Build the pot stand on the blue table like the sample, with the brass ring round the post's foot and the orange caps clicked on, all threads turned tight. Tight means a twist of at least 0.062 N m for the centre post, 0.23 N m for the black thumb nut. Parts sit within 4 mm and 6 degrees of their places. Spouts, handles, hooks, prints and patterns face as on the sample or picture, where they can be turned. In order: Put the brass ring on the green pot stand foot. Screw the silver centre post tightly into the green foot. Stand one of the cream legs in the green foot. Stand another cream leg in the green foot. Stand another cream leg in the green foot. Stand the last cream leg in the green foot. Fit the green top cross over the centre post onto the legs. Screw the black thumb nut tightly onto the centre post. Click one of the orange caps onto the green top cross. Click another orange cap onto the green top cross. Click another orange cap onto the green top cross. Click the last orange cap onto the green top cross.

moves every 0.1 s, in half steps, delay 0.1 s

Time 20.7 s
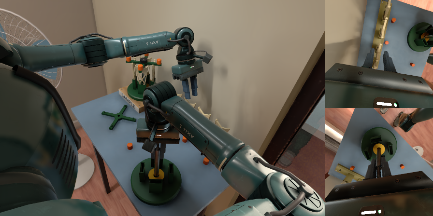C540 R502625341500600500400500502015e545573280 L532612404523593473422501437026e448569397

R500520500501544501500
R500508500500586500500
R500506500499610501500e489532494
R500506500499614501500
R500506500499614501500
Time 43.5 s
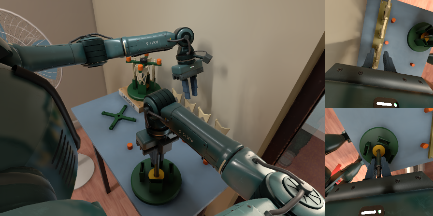C540 R502629341500600500592500540015e546572280 L532612404523593473422501437026e448569397

R500510500499548501500
R500510500499540501500
R500510500499532501500
R500510500499530501500
R500500500500498500500
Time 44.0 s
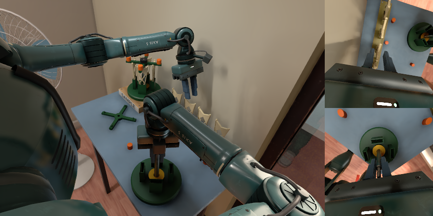C540 R502629341500600500600500505015e545574280 L532612404523593473422501437026e448569397

hold
hold
hold
hold
R500506500500506500500
R500510500500512500500
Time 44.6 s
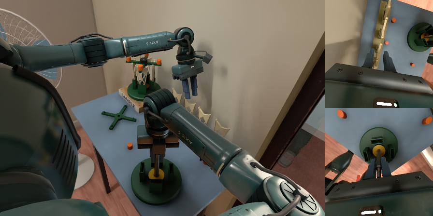C540 R502629341500600500600500506015e545574280 L532612404523593473422501437026e448569397

R500510500500518500500
R500510500500520500500
hold
hold
hold
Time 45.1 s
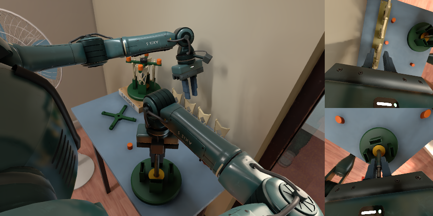C540 R502629341501600500600499496015e545574280 L532612404523593473422501437026e448569397

R500504500 L497518500497500497500
R500500500500502500510 L496536501495500494500
L496546501
L499544499
L500544497
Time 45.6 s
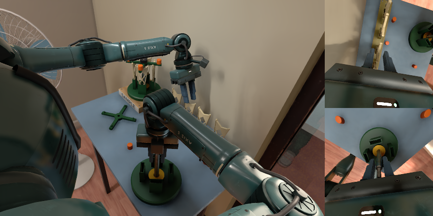C540 R502629341501600500600499496025e545574280 L531620404525592470422501437026e446574397

L500538500
L499524501
L500508500
hold
L500498500500500500474
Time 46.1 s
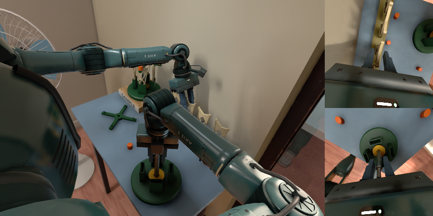C540 R502629341501600500600499496025e545574280 L531626404525592470422501437026e447576396

hold
hold
hold
hold
hold
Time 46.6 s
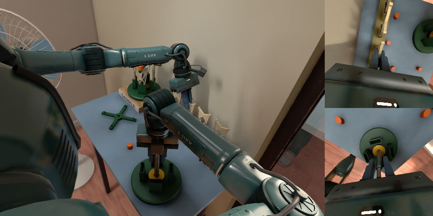C540 R502629341501600500600499496025e545574280 L531626404525592470422501437006e446576396

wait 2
R500472500 L500472500
R500444500 L500444503
R500426500500498500500 L499426501500496500500
R503426500500496500500 L497430500499492501500
R519436512504490502500 L496446490499480501500
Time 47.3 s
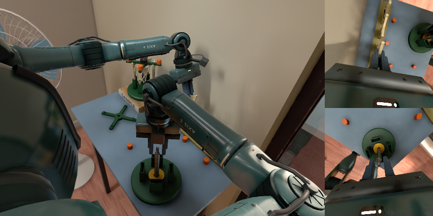C540 R502615341501600501600499497025e547568281 L531612404526592471424501435006e445570399

R540454523510482505500 L497468479500468500500
R565472538513476505500 L494484470500462500500
R582486547515470505500 L494488467499462501500
R593496553517468506500 L493490469499462501500
R593502553518468505500 L494492467499462501500
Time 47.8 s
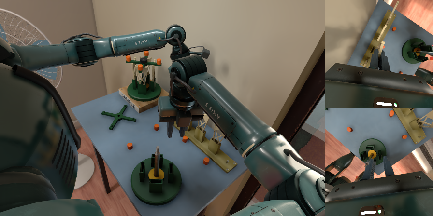C540 R522608353493599513597504522025e550564276 L530607396534592481451501413006e438572402

R593506553518468505500 L493494466499462501500
R591506552518468505500 L491496467499462501500
R591508552518468505500 L491498467500462500500
R590508553518468505500 L491496467500462500500
R584510550518468505500 L491496467499462501500
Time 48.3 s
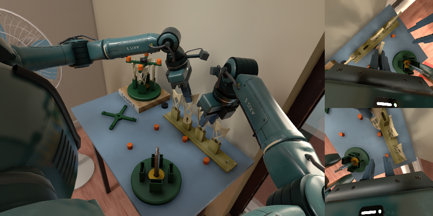C540 R544610365484596524588503547025e549565277 L528606388538592493480500402006e435574403

R577514546515472505500 L491496467499462501500
R554520532511480503500 L491498467499462501500
R529520520508488500500 L491498467500462503500
R510514507504494499500 L490498466500462503500
L492496464500462500500e520510487
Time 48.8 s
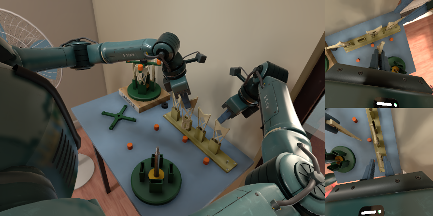C540 R556614372477593529579500561025e545565284 L526605379537593506515500401006e437575401

L490498466500462500500e520516484
R499500501 L489498467499462501500e523512484
L489498467499462501500
L490496466500462500500
L490498466500462500500e529494484
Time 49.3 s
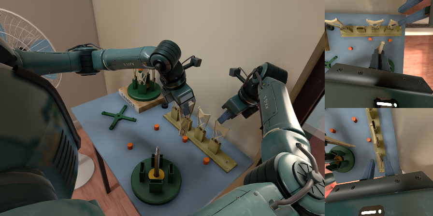C540 R556614372477593529579500561025e545565285 L523604370533593518548499412006e444578397

L490498466499462501500e530482489
L489498467499462501500e532476490
R500502500 L487498466499462501500e533474489
L489498464499462501500e533474486
L489498464499462501500e535476482
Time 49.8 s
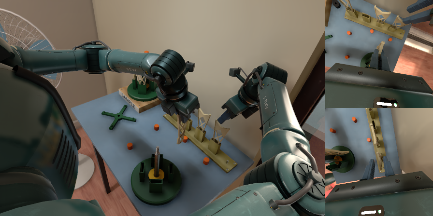C540 R556614372477593529579500561025e545565285 L520604361525593527575499434006e452572394

L489498464500462500500e535478479
L487500466501462501500e533476480
L487500466499462501500e533476477
L487500463499462501500e532478476
L487500463499462501500e531474477
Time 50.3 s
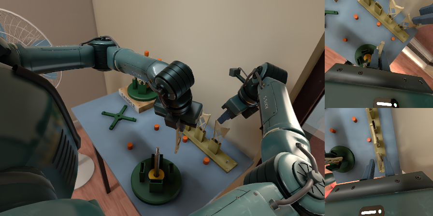C540 R556614372477593529579500561025e545565285 L517604351514593534593500464006e461566388

L487500463500462500500e529476476
L487502466500464500500e528480474
L489504467499466501500e525484474
L491512476499472501500e518488481
L494514484500480500500e512492486
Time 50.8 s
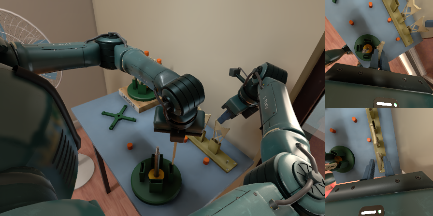C540 R556614372477593529579500561025e545565285 L514605343502593536600500495006e468561382

L496512493e503496497
hold
hold
hold
L500514500500498500500e501496499
L500528500e501486501
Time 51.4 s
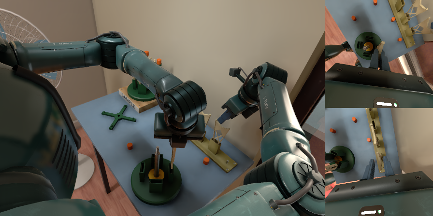C540 R556614372477593529579500561025e545565285 L513606342501593536600499499006e468560381

L500538500e501484501
L500542500e503490497
L500544500e501500499
L500544500500500500500
L500544500
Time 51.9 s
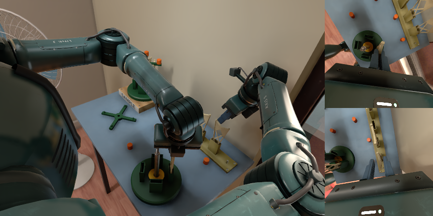C540 R556614372477593529579500561025e545566285 L513617342501593537600499500006e469559381

L500538500
L499524499
L500508500
hold
hold
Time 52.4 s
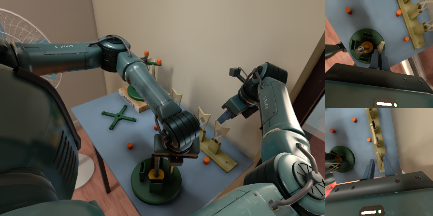C540 R556614372477593529579500561025e545565285 L513624342500593537600500500006e469562380

R500518497501500501500 L500500500500500500515
R500534494503500503500
R500546494503502503500
R501546499
R500544500
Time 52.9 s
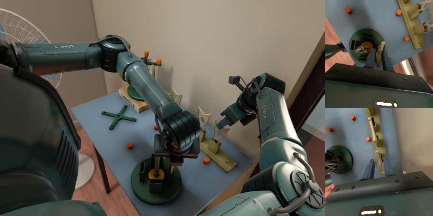C540 R556622371476592531580501560025e545570283 L513624342500593537600500500021e469562380

R500536500
R500522500
hold
hold
R500500500500500500475
hold
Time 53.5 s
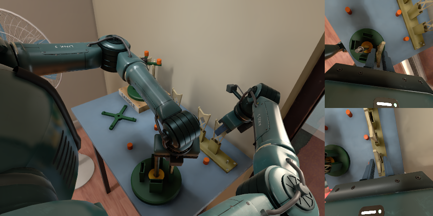C540 R556627371476592531580500561025e544572284 L513624342500593537600500500021e469562380

hold
hold
hold
hold
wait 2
R501472499 L500472500
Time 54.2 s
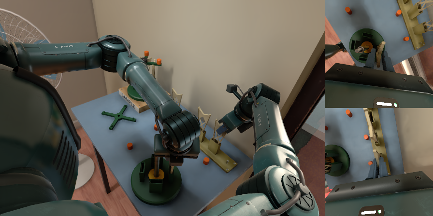C540 R556627371476592531580500561005e544572284 L513624342500593537600500500021e469562380

R501442499 L500444503500500500506e501454507
R500416497501496499500 L497428514500494500500e497426514
R496408496500492500500 L489430529501488501500e488432522
R491400490500484500500e506468500 L479446560501484501500e467438538
R478398485500476500500e510456496 L469466588500482500500e448444553
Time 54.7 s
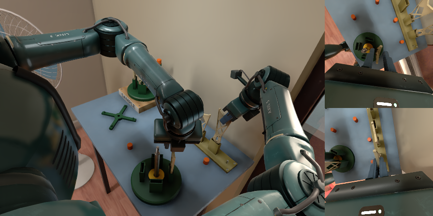C540 R556609370475592530577500564005e547563283 L512609346498593537600500505027e466547385

R459406470499472499500 L463482605500480500500
R444414457499470499500 L463492607500478500500
R429438443499472499500 L464502606501478501500
R418456437499472501500 L469504608501478501500
R411472433499470501500 L470504609501478501500
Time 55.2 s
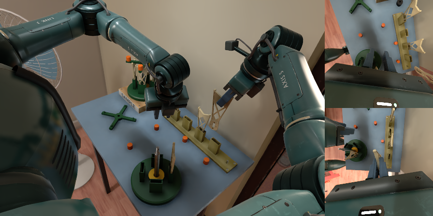C540 R542588360470593523559499581005e552556274 L502606374492593536597499524027e447543400

R409480431499470501500 L471504611500478500500
R408482430499472501500 L479504610500480500500
R408484430497472500500 L487504610503480500500
R409494431497472500500 L501504608503480500500
R411508433499472501500 L519506600500480500500
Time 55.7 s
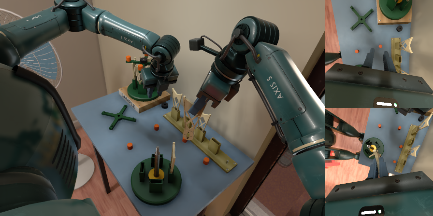C540 R518582342466593514536499593005e554558266 L497607403485593534590499543027e435544407

R422538439499470501500 L548508576500480500500
R438566451499472501500 L573508544500482500500
R462588470499472501500 L591510522501482499500
R481596485500474500500 L594514511501482499500
R492586494500480500500 L573520503501486499500
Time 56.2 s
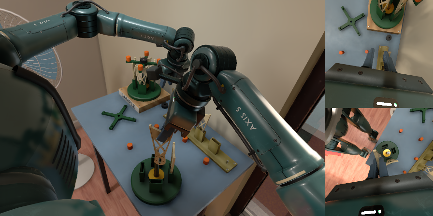C540 R502596330463593504511500599005e553568263 L512609418479593530581499558027e453548397

R497564497500486500500 L544524498500492500500
R499534499 L520516498
L509506498501500499500
hold
hold
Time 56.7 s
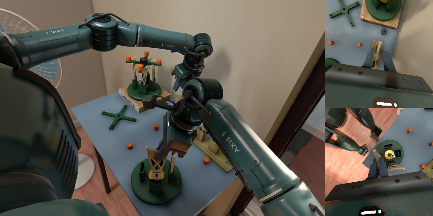C540 R502608329463593501502500600005e552572262 L521612419478593530578499562027e460551391

hold
hold
R500514503
R500528506
R498538504500500503500
R499540501
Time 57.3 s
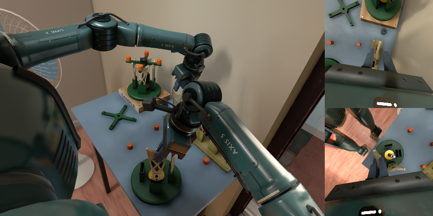C540 R502612330463593500503501600006e552575262 L521612419478593530578499562027e460551392

R500544500
R501544499
R500542500
R500536500
R500522500
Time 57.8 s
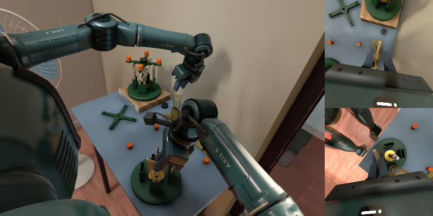C540 R501623330462593500502501600005e550580260 L521612419478593530578499562027e460551392

hold
hold
R500502500500500500515 L497518503499500499500
L496536504496500496500
L497546503
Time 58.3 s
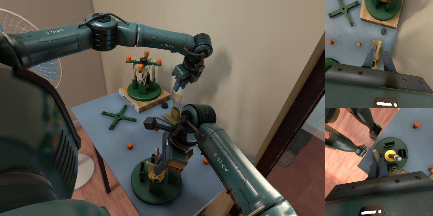C540 R502625330462593500502501600012e550580260 L520614419478593529578499562027e459553392

L500546500
L501542499
L500536500
L500520500
hold
